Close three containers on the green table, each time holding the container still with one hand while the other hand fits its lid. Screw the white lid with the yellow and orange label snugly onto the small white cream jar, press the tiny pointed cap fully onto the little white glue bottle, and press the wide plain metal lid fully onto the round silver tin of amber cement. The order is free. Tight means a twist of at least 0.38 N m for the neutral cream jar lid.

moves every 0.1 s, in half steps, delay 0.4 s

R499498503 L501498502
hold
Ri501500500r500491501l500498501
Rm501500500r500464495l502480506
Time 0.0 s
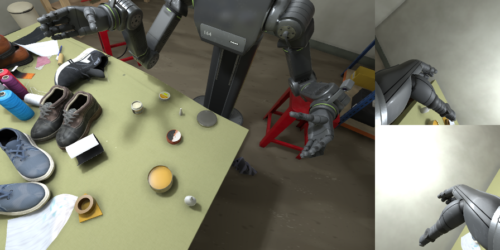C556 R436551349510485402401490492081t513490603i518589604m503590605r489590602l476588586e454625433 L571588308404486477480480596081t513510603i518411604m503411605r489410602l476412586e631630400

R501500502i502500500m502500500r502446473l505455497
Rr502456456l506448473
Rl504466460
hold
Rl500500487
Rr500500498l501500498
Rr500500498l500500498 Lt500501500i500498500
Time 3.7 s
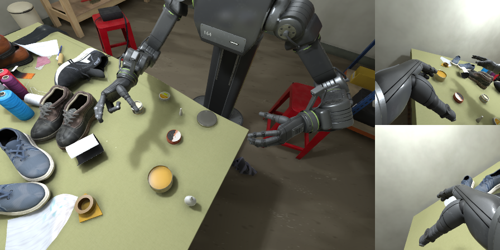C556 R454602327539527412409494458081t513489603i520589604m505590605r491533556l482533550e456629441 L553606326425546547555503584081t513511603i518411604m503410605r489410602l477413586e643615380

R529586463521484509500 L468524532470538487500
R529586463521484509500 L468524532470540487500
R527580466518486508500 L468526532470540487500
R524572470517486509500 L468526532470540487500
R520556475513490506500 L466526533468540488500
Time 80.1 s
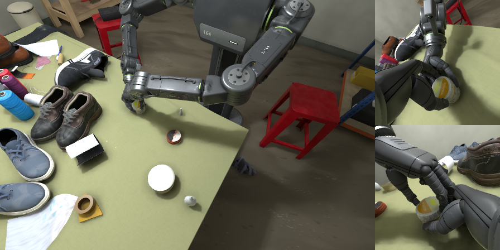C556 R448651376560556443431500428028t517510605i512561605m505538553r492536547l481535543e434600488 L450644376500600500575500434044t510490604i519432606m505433605r492464547l482465543e538588348

Rt498485499i500520498 Lt500510499i500490499m501489500l500501503
Rt499493499i500507499m500500502r500500502l500500502 Lt500506499i500494499m501492499r500500502l500500503
Rt500499500m500500502l500500501 Lt500501500i500495499m500493499
Ri500498500r500500501 Li500495499r500500502
hold
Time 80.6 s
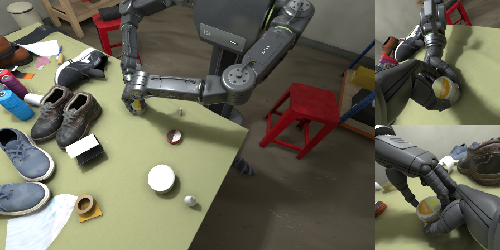C556 R448651376560556443431500428035t514506605i513571606m505537559r492534552l482533546e434600488 L450644376500600500575500433052t512492605i520428606m505428605r492465551l482467547e538588348

R504498500i500499500m500500502
L501496502r500501501
R503496501m501500500 L501492502i500501501
R494494510m500500499 L503474501i500503501
R484490521 L505450497502496499500m500496500
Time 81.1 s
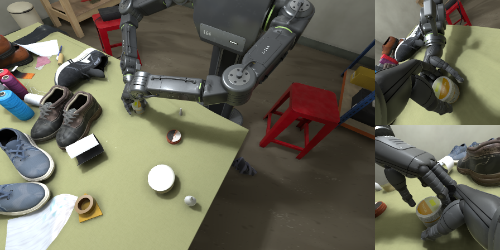C556 R448651377560556443431500428050t513497605i513582605m505537563r492534555l482532550e434600488 L450644376500600500574500433065t512499605i520421605m506422605r492466554l482467550e538588348

R472480532 L514420480505488497500
R463468540 L527398462509478495500m500502500
R464454539500496504500 L538386446514470492500m500504500e550440451
R473446534501490506500 L547388437517466493500e558440449
R490450522502486508500 L545412438518466495500
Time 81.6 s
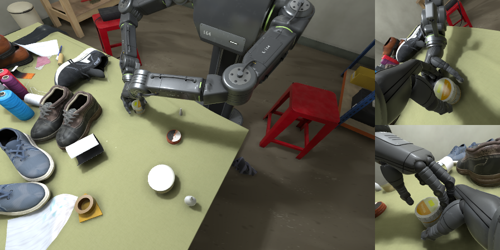C556 R447651378560556443431500428050t513497605i513582605m505537563r492534555l482532550e433598488 L450641376500600500575500433066t512499605i520422605m506419605r492466555l482467550e538587347

R504460511505484509500 L542438444517468497500
R515472503506484510500 L539460450516472500500
R524478498504480511500 L539472448517472502500
R534482495503476517500 L546482439521468504500
R540484493500472521500 L552490429524462505500
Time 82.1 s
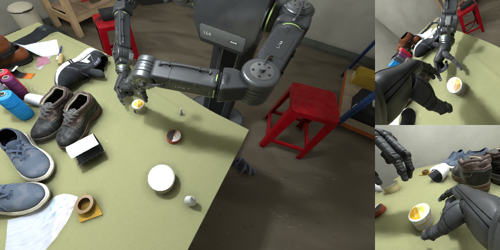C556 R441643384561558446434499425050t513497605i513582605m505537563r492534555l482532550e430585491 L456621367503600509586502448064t512499605i520422606m506422605r492467555l482467550e547576338

R543490491498468524500 L559496422525458507500
R547494489496466525500 L560498420526456508500e595518476
R548496487495466524500 L561500421526456508500e595514481
R548498487495466524500 L561500421526458508500
R548498487495466524500 L561500421526458508500
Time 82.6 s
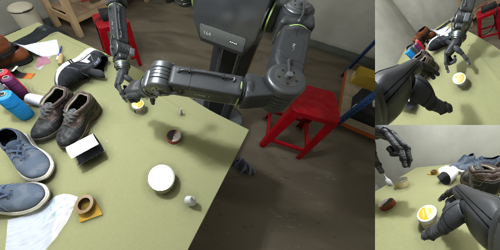C556 R445639384562564455445495417050t513497605i513582605m505537563r492534555l482532550e426575487 L464616356498598521594508468064t512499605i520422606m506422605r492467555l482467550e560576332

R548498487493468525500 L560500420527458508500
R548498487493468525500 L561502421527456508500
R548498487493468525500 L561502421526456508500
R548496487493466525500 L561502421526456508500
R548496487493466525500 L561502421526456508500e573504507
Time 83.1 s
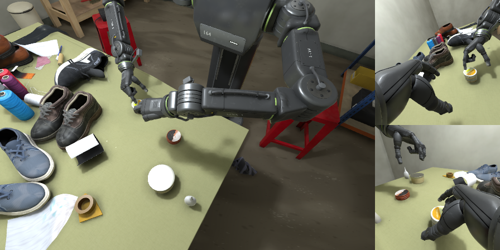C556 R454638382560573467466485407050t513497605i513582605m505537563r492534555l482532550e424572480 L475615341485592535599517499064t512499605i520422606m506422605r492467555l482467550e579579328

R549498488493466525500 L561502421526456508500
R549498488494468522500 L562502423526456508500
R549498488494468522500 L562502423526456508500
R549496488494468522500 L562500423526458508500
R548496487493466525500 L560500424526458508500
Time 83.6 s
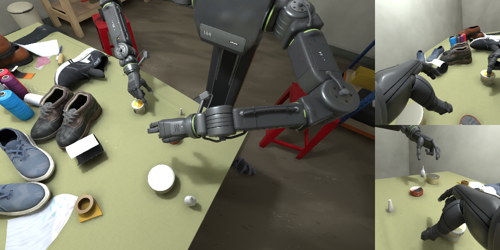C556 R463638379553581476490477403050t513497605i513582605m505537563r492534555l482532550e422569472 L486616326468584544593519531064t512499605i520422606m506422605r492467555l482467550e594582329

R548498487493466525500 L560500424526456508500
R548498487493466525500 L560502424526456508500
R547498489493468525500 L561502426526456508500
R547496489493468525500 L561504426526456508500e536492511
R548498491493468525500 L560510427524456509500e531492510
